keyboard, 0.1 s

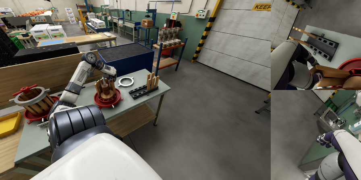R 612 100 -122, 0 100 0, 76 0 65, 96, tips 15 -12 123, 21 106 124, 4 106 125, -13 107 122, -28 104 102. L -171 434 578, -1 97 24, -100 1 -4, 1, tips 15 -34 124, 16 -56 125, 7 -45 63, -10 -43 56, -22 -41 51. Head 50 43. Camera 648, 0 68 74, 100 0 0

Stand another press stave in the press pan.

L> f1 x1
